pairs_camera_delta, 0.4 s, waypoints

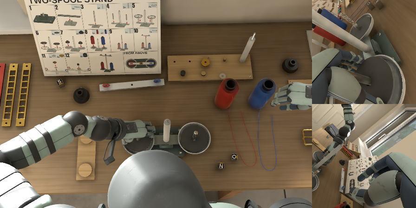R 314 4 915, -41 25 88, -89 -30 -33, 7, tips 13 25 104, 13 53 106, 6 36 62, -9 33 55. L -55 111 1145, 3 34 94, -96 28 -6, 81, tips 13 10 103, 18 -84 105, 4 -84 106, -10 -80 102. Base. Camera 1935, -1 -35 -94

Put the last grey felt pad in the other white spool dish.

R: position x=+0 y=+0 z=+0 grip=+1 index index_x=+0 index_y=+0 index_z=+0 middle middle_x=+0 middle_y=+1 middle_z=-1 ring ring_x=+0 ring_y=+0 ring_z=+0 | L: position x=+0 y=+0 z=+0 thumb thumb_x=+0 thumb_y=+2 thumb_z=+0 index index_x=+0 index_y=-1 index_z=+0 middle middle_x=+0 middle_y=-2 middle_z=+0 ring ring_x=+0 ring_y=-2 ring_z=+0 | base forward=+0 left=+0 turn_left=+0.0
